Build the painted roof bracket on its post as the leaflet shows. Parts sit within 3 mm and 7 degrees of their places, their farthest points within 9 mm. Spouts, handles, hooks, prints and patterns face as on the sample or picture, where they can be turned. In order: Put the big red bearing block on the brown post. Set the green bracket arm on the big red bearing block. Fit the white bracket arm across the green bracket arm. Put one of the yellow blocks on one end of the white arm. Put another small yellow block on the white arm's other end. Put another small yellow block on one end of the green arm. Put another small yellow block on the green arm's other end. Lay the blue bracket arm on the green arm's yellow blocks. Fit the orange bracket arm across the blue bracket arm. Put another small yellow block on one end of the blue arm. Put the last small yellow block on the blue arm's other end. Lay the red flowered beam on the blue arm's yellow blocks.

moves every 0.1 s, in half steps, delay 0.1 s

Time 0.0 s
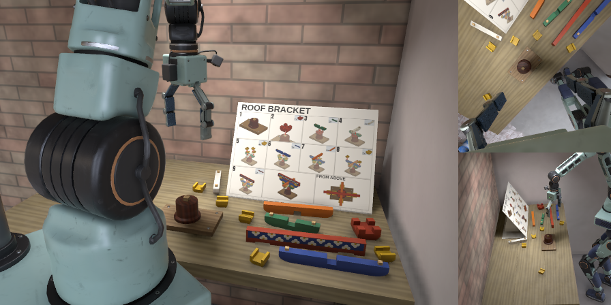C520 R475561448500600501566501424138e478453368

hold
B501501504
B503503513
B505506527
B508509540
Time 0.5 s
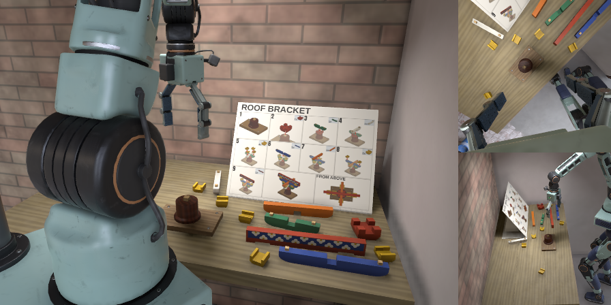C520 R473561449500600501567501426138e478453369

B510512551
B512514560
B513516567
B514517571
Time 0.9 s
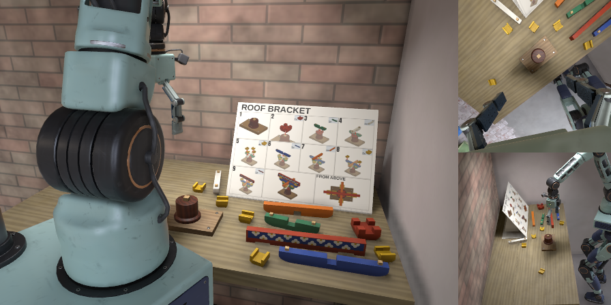C520 R451561457500600501579501438138e471453378

B514518574
B514518575
B513517571
B512515565
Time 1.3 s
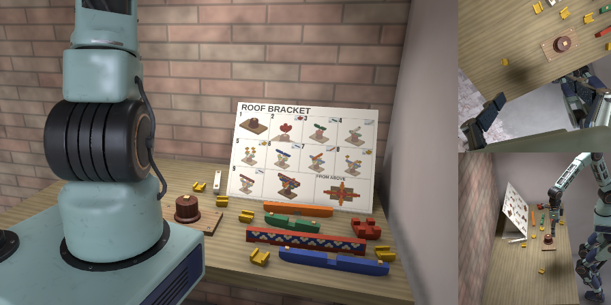C520 R425561461500600501589500455138e459453389

B511513558
B510511548
B508508537
B505505524
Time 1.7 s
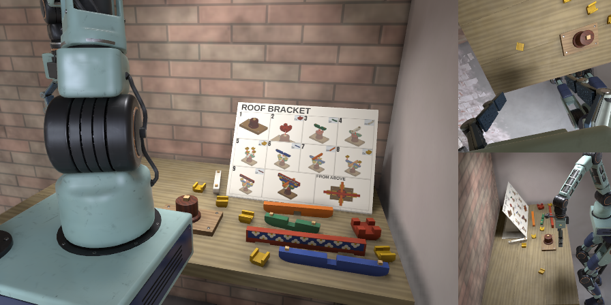C520 R400561460500600501596500473138e448453396

B502502511
hold
hold
R500490500 B500500501
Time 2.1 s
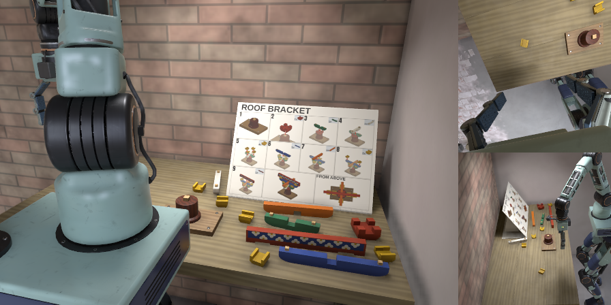C520 R396561460500600501597500476138e445453397

R502480499500500500460
R516476498500500500460
R533480498500500500460
R556496496500500500460
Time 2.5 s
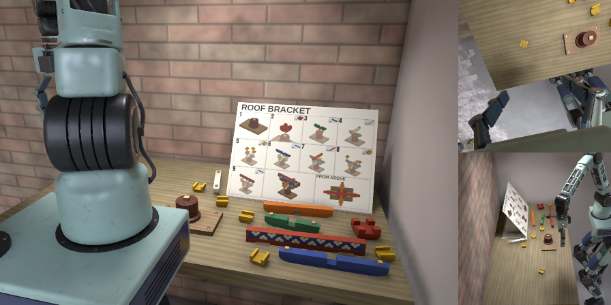C520 R397557459500600501597500477127e446452395

R574514493500500500463
R589524493500498500500
R596528493499496498500
R600528492
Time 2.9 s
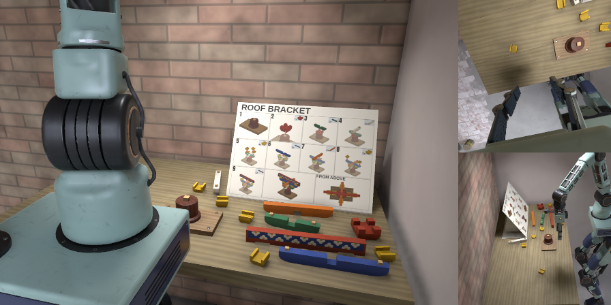C520 R416560458500600501597501478077e450450389

R599528490500496500500
R600526492500496500500
R600526492499496498500
R599528493499496498500
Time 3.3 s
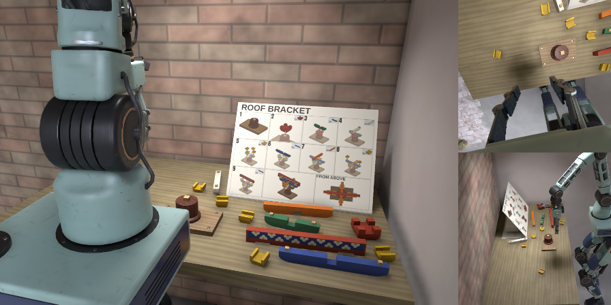C520 R438566456499600501598501480077e454448384

R599528493
R599528490500496500500
R599528490
R599526493500496497500
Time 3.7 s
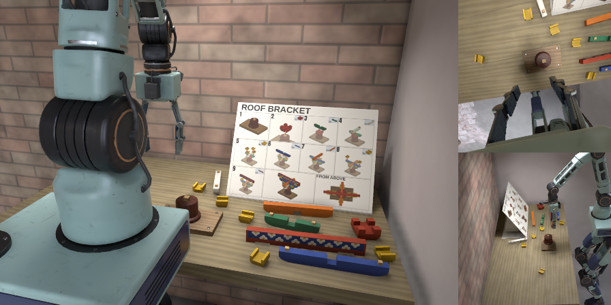C520 R460572455499600501599501483077e459448385

R599528493500496497500
R599528493500496500500
R600528492500496500500
R600526492
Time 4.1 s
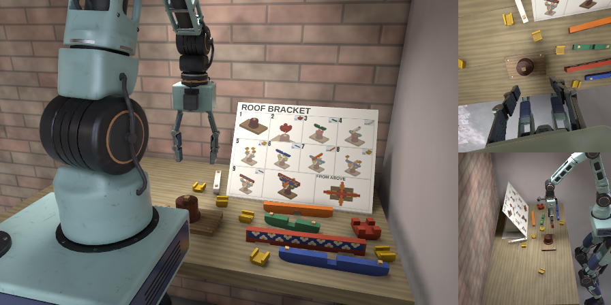C520 R482579453499600500599501486077e465450388

R599526493500496497500
R599528493
R601528494500496500500
R600528492500496500500
